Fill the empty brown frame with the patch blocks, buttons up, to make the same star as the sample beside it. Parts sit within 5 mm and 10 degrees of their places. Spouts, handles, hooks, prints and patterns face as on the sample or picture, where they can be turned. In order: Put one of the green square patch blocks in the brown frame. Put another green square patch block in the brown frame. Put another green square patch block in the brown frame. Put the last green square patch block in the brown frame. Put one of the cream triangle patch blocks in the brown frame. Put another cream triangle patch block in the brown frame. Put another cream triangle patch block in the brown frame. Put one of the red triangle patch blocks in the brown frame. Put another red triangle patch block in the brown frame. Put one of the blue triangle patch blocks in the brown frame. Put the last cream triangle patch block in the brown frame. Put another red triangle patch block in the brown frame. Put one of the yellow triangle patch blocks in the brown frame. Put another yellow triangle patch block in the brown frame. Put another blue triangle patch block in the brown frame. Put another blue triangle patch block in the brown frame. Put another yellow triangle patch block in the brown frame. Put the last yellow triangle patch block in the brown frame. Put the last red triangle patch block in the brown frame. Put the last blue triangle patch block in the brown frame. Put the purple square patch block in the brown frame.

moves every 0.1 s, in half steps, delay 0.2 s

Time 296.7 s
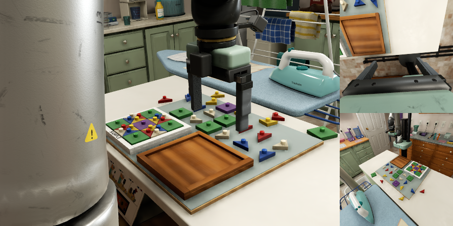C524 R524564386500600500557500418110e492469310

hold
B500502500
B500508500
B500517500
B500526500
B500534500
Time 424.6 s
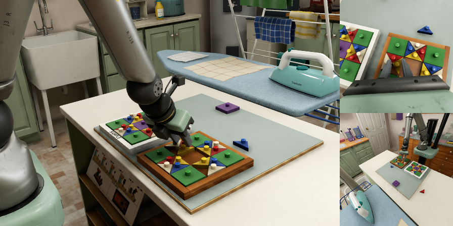C524 R507605446530584545584499445028e458478384

R484498593487480503500
R484502601485480502500
R485502599485482502500
R482502601487482503500e534526554
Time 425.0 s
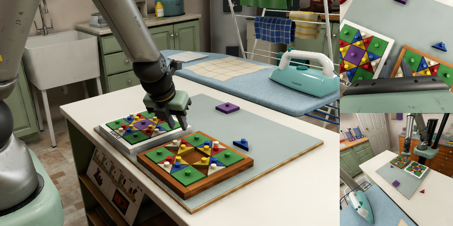C524 R504603465522589539591496458028e461480394

R485502599487480503500e539532549
R487500598487480503500e539536556
R484500601485482502500e536540559
R485500599485482502500e533546564
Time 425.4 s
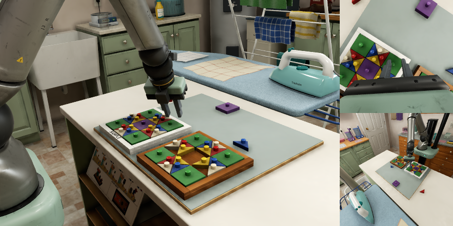C524 R500603487515594532596494473028e469486407

R485500599487480503500e530548568
R485500597487480503500
R487502598487482503500
R487502600487482503500
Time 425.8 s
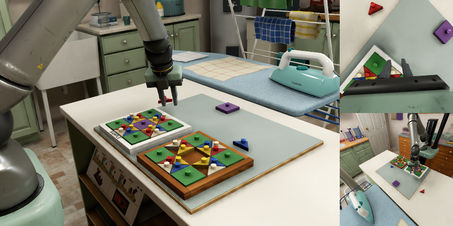C524 R497603509508597523599494488028e476497422

R485502599487480503500
R485504597485480502500
R487508598485482502500
R488520596487482503500
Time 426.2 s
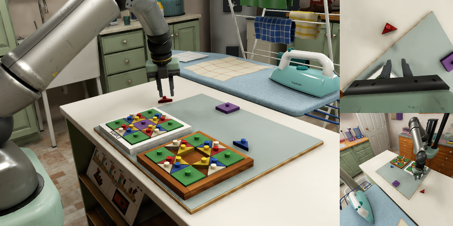C524 R494604531503599512600496504028e477512442

R490532586489482501500
R494532563489484501500
R496522538492488500500
R500510516496494499500
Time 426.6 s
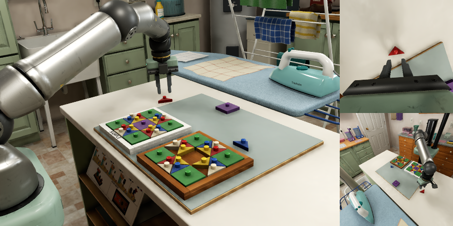C524 R491610549500600502598500518028e469533462

R501502504
hold
hold
R502512500
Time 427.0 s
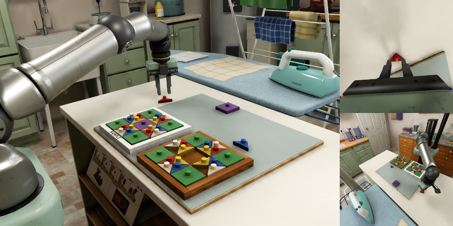C524 R491611552500600500598500520028e467538466

R502522500500498500500
R500524500
R500516500
R500508500
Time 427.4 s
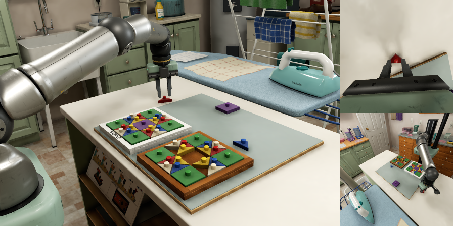C524 R491615552500600500598500521028e467539466

hold
R500500500500500500472
hold
hold
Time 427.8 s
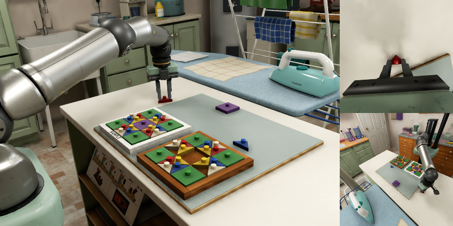C524 R491616552500600500598500521023e467540466

hold
R500498500
R500488498500502500500
R502472490500504500500
R507450465500512500500e525446461
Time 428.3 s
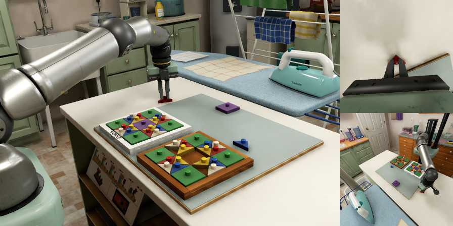C524 R491615552500600500598500521012e467539466

R512436439500520500500
R518446416502524500500
R518466399500524502500
R519484393500524502500
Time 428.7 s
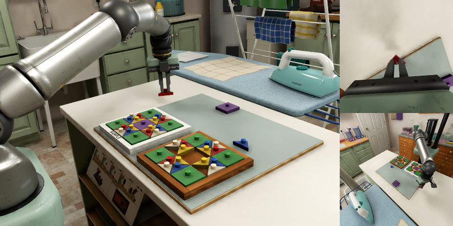C524 R493604539501600501600499507012e474523453

R521494396500524502500
R521500394498526501500e514446421
R521500394498526501500e509452424
R519500395500524500500e501452426
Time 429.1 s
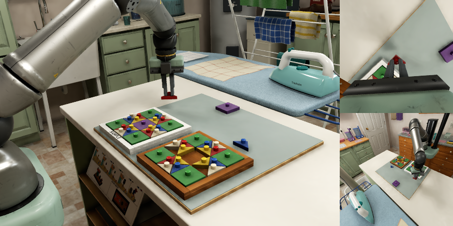C524 R498602516500600500599500488012e478508435

R519500395500524500500
R521500396500524500500
R521500396500524502500
R521500396498524501500
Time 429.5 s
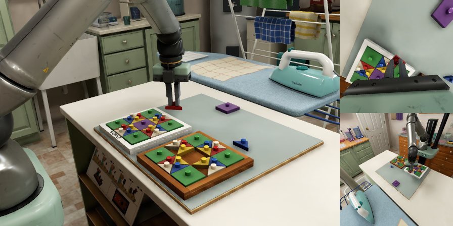C524 R503602492500600501595500469012e477497418

R521500396498524500500
R520500398500524500500e482470440
R521498396500524500500e482474440
R521500396500524500500
